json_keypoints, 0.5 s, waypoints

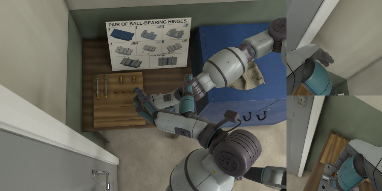R 604 -231 97, 0 12 -99, 97 25 3, 2, tips 22 42 153, 24 74 155, 9 55 79. L 616 -146 707, 43 -82 -37, -85 -51 14, 119, tips 21 14 152, 30 -130 154, 6 -130 154. Base. Camera 602 88 1385, 8 -27 -96, -96 -29 0
{"right": {"points": [604.2, -245.6, 216.0, 593.5, -234.2, 96.5, 615.1, -228.7, 97.2], "thumb": [21.6, 41.9, 152.6], "index": [24.1, 73.8, 155.1], "middle": [8.9, 55.4, 78.8]}, "left": {"points": [563.7, -46.9, 751.3, 556.5, -181.2, 717.3, 674.5, -110.4, 697.2], "thumb": [21.5, 13.5, 151.9], "index": [29.9, -129.6, 153.6], "middle": [5.8, -130.1, 154.5]}, "base": [0.0, 0.0, 0.000]}

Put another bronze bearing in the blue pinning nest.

{"right": {"points": [603.3, -247.2, 200.7, 593.7, -235.6, 81.3, 613.1, -230.7, 81.9], "thumb": [22.3, 47.8, 150.9], "index": [25.0, 67.5, 153.4]}, "left": {"points": [564.0, -47.1, 750.8, 557.0, -181.4, 717.0, 674.9, -110.5, 696.9], "thumb": [21.3, 13.5, 151.9], "middle": [5.7, -130.0, 154.5]}, "base": [0.1, -0.1, 0.000]}
